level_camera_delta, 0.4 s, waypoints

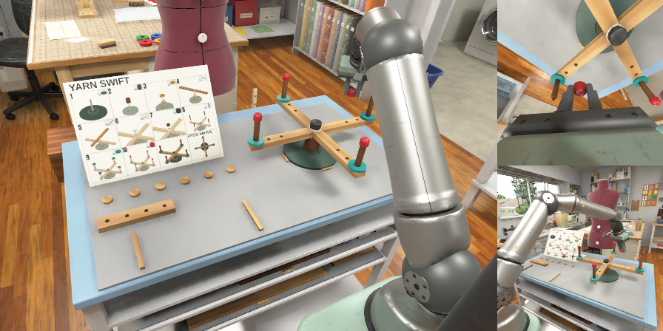R 350 482 1004, 9 93 36, -98 1 22, 24. Base. Camera 714, 3 62 78, 100 -5 0

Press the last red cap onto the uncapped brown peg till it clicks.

R587509551501500500476
